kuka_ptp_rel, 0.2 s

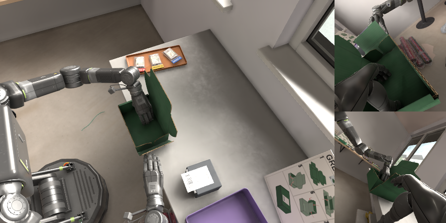R joints 43 50 -21 89 128 -64 -71, 535 -219 825, 20 66 -72, 21 69 69, 96, tips 15 -12 123, 22 108 123, 5 107 125, -12 107 122, -27 102 103. L joints 79 21 -53 69 86 -81 -49, 601 58 777, 1 -1 -100, -6 100 -1, 68, tips 15 -4 124, 20 -89 125, 4 -85 125, -12 -87 121, -27 -89 109. Torso joints 147. Base. Camera 480 -507 1817, 21 45 -87, 92 -40 1

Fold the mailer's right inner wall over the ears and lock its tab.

R: PTP_REL {A1 10.84, A2 -3.36, A3 -5.78, A4 -5.65, A5 -4.14, A6 -7.40, A7 3.23}
L: GRIP(53.5)
L: SET_thumb({thumb_x 0.0, thumb_y 1.0, thumb_z -0.4})
L: SET_middle({middle_x -0.2, middle_y -1.0, middle_z -0.1})
